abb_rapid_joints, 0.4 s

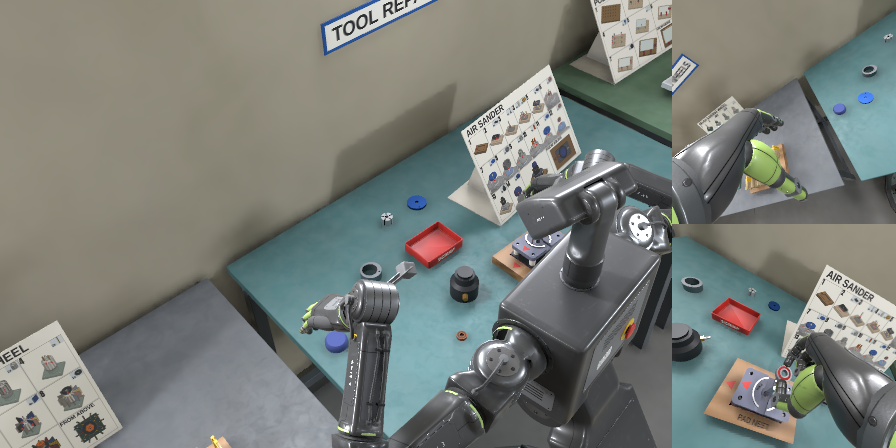R joints 129 123 -121 142 -113 71 -142, 303 -373 1021, 5 19 -98, 98 -20 1, 12, tips 18 28 106, 18 64 108, 6 44 67, -10 42 60, -22 40 54. L joints 100 88 -43 130 102 -106 44, 289 340 1249, 0 0 -100, -100 0 0, 96, tips 15 12 123, 21 -106 124, 4 -106 125, -13 -107 122, -28 -104 102. Torso joints 471. Base. Camera -298 831 2266, 54 -47 -69, -72 -69 -10
T_ROB_R: MoveAbsJ [129.1,123.2,-120.5,141.9,-112.9,71.0,-141.8], vmax, fine, tool0;
T_ROB_R: g_MoveTo 11.6;
T_ROB_R: Set_thumb [17.5,27.6,106.4];
T_ROB_R: Set_index [17.7,64.1,108.2];
T_ROB_R: Set_middle [6.1,44.3,67.3];
T_ROB_R: Set_ring [-10.1,41.6,59.8];
T_ROB_R: Set_little [-21.9,40.3,54.2];
T_ROB_L: MoveAbsJ [99.8,88.0,-43.1,130.3,102.5,-105.5,43.7], vmax, fine, tool0;
T_ROB_L: g_MoveTo 96.0;
T_ROB_L: Set_thumb [15.0,12.0,123.1];
T_ROB_L: Set_index [21.1,-105.7,124.2];
T_ROB_L: Set_middle [4.0,-106.2,125.3];
T_ROB_L: Set_ring [-12.6,-106.9,121.5];
T_ROB_L: Set_little [-28.2,-104.4,102.2];
Set_torso [471.4];
Set_base [0.0,0.0,0.0];

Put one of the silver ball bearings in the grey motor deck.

T_ROB_R: MoveAbsJ [122.6,127.0,-124.4,140.5,-116.7,62.3,-146.9], vmax, fine, tool0;
T_ROB_R: g_MoveTo 8.4;
T_ROB_R: Set_thumb [17.4,29.2,105.3];
T_ROB_R: Set_index [18.5,60.2,106.3];
T_ROB_R: Set_middle [6.2,44.6,66.0];
T_ROB_R: Set_ring [-10.1,41.6,58.9];
T_ROB_R: Set_little [-21.6,40.3,54.0];
T_ROB_L: MoveAbsJ [99.8,88.1,-43.2,130.4,102.5,-105.5,43.7], vmax, fine, tool0;
Set_base [0.2,-0.1,0.0];
